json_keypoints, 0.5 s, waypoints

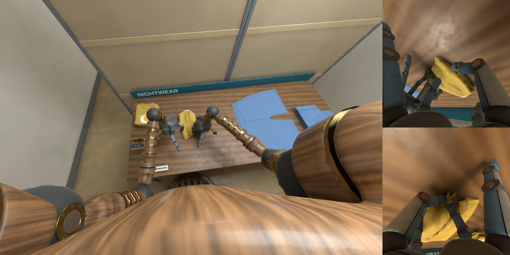R 525 -133 28, 2 30 -95, 12 95 30, 0, tips 0 -12 176, 124 0 174, 0 7 173, -115 0 177. L 511 31 103, 1 -35 -93, -4 93 -36, 44, tips 0 32 179, 145 0 158, 0 -32 179, -144 0 160. Base. Camera 97 -12 969, 44 -7 -89, -16 -99 0
{"right": {"points": [521.9, -168.8, 142.1, 523.5, -142.5, 24.6, 526.0, -123.6, 30.5], "thumb": [0.0, -11.9, 175.8], "index": [123.9, 0.0, 174.3], "middle": [0.0, 7.5, 173.3], "ring": [-115.1, 0.0, 176.7]}, "left": {"points": [509.3, 73.4, 214.8, 509.5, 60.9, 91.2, 512.3, 0.8, 114.0], "thumb": [0.0, 31.7, 178.6], "index": [145.3, 0.0, 158.3], "middle": [0.5, -32.2, 178.7], "ring": [-143.6, 0.0, 159.8]}, "base": [0.0, 0.0, 0.000]}

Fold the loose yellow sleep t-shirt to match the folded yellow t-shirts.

{"right": {"points": [523.9, -212.9, 141.9, 523.8, -156.4, 35.6, 525.0, -139.4, 46.5], "thumb": [0.0, 9.8, 160.1], "index": [129.0, 0.0, 170.7], "middle": [0.0, -19.9, 151.8], "ring": [-115.2, 0.0, 176.7]}, "left": {"points": [501.2, 42.4, 198.3, 502.0, 32.4, 75.9, 510.2, -17.1, 91.2], "thumb": [0.0, 25.4, 177.2], "index": [144.5, 0.0, 158.4], "middle": [0.5, -24.3, 176.1], "ring": [-144.6, 0.0, 158.7]}, "base": [0.1, -0.1, 0.000]}
